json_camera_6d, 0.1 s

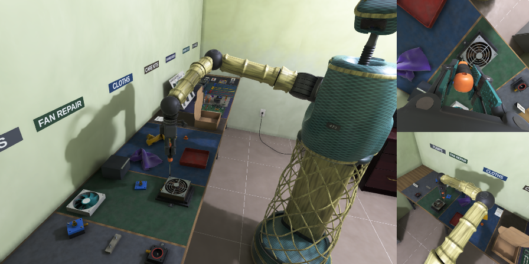R -140 85 1115, -7 88 48, 19 48 -86, 31. Base. Camera 858, 6 -87 -48
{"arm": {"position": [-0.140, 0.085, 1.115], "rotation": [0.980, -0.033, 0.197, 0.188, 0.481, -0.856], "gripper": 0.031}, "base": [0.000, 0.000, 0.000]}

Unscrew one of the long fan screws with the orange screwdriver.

{"arm": {"position": [-0.141, 0.084, 1.117], "rotation": [0.963, 0.181, -0.202, -0.263, 0.445, -0.856], "gripper": 0.000}, "base": [0.000, 0.000, 0.000]}
